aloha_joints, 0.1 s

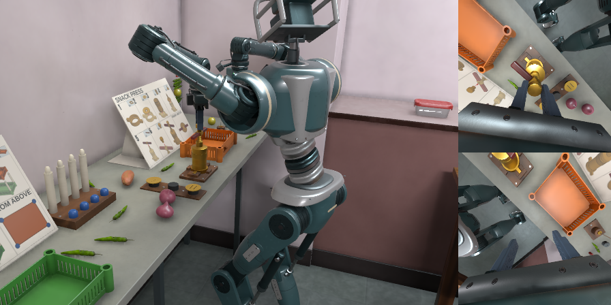R joints 102 37 -79 124 109 -100 11, 321 -103 244, 0 0 -100, 98 -18 0, 70. L joints 130 35 -119 129 115 -68 132, 322 117 191, 0 -1 -100, -79 62 0, 27. Torso joints 383. Base. Camera -665 1158 642, 59 -72 -36, -77 -64 3
[2.276, 0.615, -2.082, 2.244, 2.004, -1.186, 2.301, 0.24, 1.781, 0.638, -1.371, 2.170, 1.898, -1.739, 0.190, 0.64, 0.383, 0.000, 0.000, 0.000]

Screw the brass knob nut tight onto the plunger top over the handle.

[2.227, 0.631, -2.035, 2.242, 1.978, -1.226, 1.928, 0.15, 1.780, 0.639, -1.372, 2.171, 1.897, -1.738, 0.190, 0.64, 0.383, 0.000, 0.000, 0.000]
